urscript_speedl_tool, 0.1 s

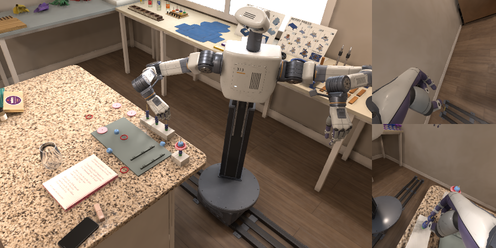R -79 945 1252, 19 96 18, 70 0 -72, 5, tips 15 32 124, 16 59 126, 6 44 67, -10 41 60, -21 41 54. L 607 791 924, 0 100 0, -5 0 100, 14, tips 15 -26 125, 15 -67 125, 6 -43 74, -10 -40 66, -21 -39 60. Base. Camera 1072, 2 62 79, 100 -3 0

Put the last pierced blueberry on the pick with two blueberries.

speedl(in_tool([-0.019, 0.000, 0.075, 0.00, 0.00, 0.00]), a=5) # right
rq_move(255) # right
set_thumb([0.001, -0.018, 0.004]) # right
set_index([0.000, 0.011, 0.005]) # right
set_middle([0.001, 0.001, -0.011]) # right
set_ring([0.000, 0.000, 0.000]) # right
set_little([0.000, 0.000, 0.000]) # right
speedl(in_tool([0.000, 0.000, 0.000, 0.00, 0.00, 0.00]), a=5) # left
rq_move(218) # left
set_thumb([0.000, 0.000, 0.000]) # left
set_index([0.000, 0.000, 0.000]) # left
set_middle([0.000, 0.000, 0.000]) # left
set_ring([0.000, 0.000, 0.000]) # left
set_little([0.000, 0.000, 0.000]) # left
set_base([0.000, 0.000, 0.00])
